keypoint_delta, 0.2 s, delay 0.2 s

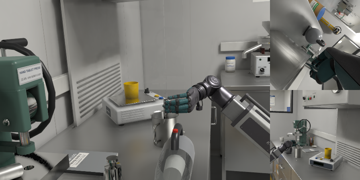R 102 308 1033, -100 7 -7, 8 15 -99, 13, tips 14 33 122, 22 60 122, 4 61 123, -13 63 119, -28 58 108. Camera 1315, -1 22 98, 100 6 0

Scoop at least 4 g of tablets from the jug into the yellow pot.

R487500467510502552497497577t504521492i499491498m501495497r501495499l500501500
